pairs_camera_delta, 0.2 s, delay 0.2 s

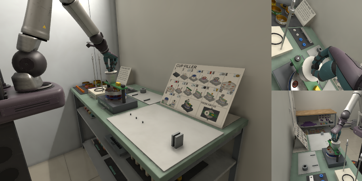R -174 -145 1022, 6 96 29, 49 -28 83, 14, tips 15 31 124, 24 59 126, 7 60 125, -10 43 56, -22 42 51. Base. Camera 382, -5 -96 -28

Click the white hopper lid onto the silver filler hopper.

position x=+0 y=+17 z=+3 rotation rx=+0.0 ry=+0.1 rz=-0.1 grip=-14 thumb thumb_x=+2 thumb_y=+18 thumb_z=-6 index index_x=-2 index_y=-9 index_z=-3 middle middle_x=+0 middle_y=-8 middle_z=-3 ring ring_x=+0 ring_y=-1 ring_z=+0 little little_x=+0 little_y=+0 little_z=+0 | base forward=+0 left=+0 turn_left=+0.0
